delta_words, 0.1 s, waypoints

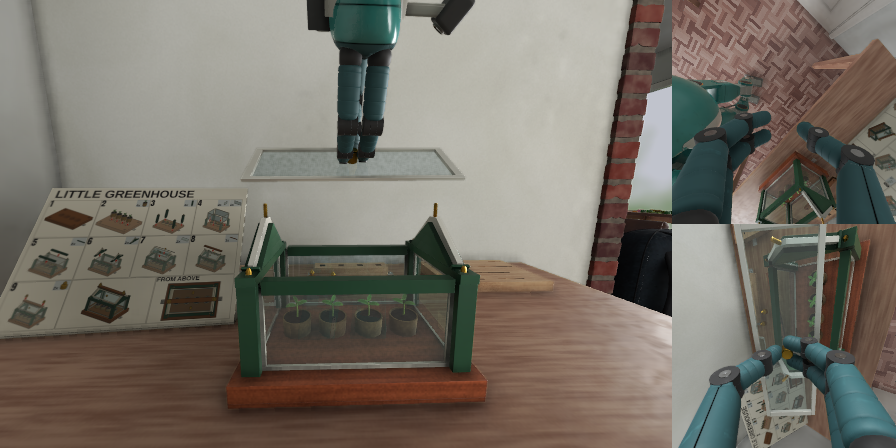R 20 -53 270, -3 81 58, 2 58 -81, 1, tips 0 -10 146, 12 7 146, -12 10 147. L -314 -67 2, 0 100 0, -60 1 80, 28, tips 0 23 146, 12 -22 146, -12 -22 147. Base. Head -22 8. Camera 246, 0 14 99, 100 0 0

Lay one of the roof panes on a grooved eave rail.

R right 2 down 23 away 1 tipaway 0 close 1t500505498i500497499m500495498 L left 1 down 1 away 1 cw 1 close 1t500500500i500500500m500500500 B500500500 E501500
